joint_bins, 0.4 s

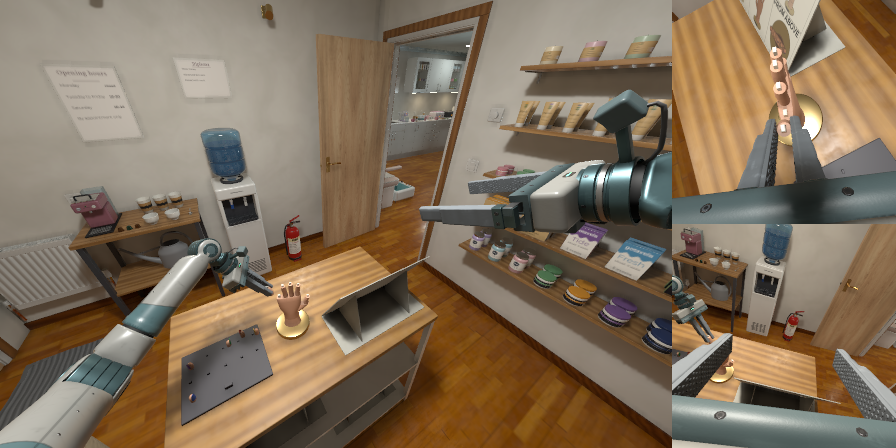R joints 73 51 -23 144 -106 89 39, 524 -184 670, 76 50 -41, 59 -80 12, 128. L joints 39 37 -24 83 72 -85 122, 698 282 222, 22 -53 -82, -96 -25 -10, 17. Torso joints 892. Base. Camera 146 5 840, 85 5 -52, 6 -100 0

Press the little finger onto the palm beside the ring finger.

128 128 128 128 128 128 128 255 132 121 124 127 124 127 134 0 128 128 128 128
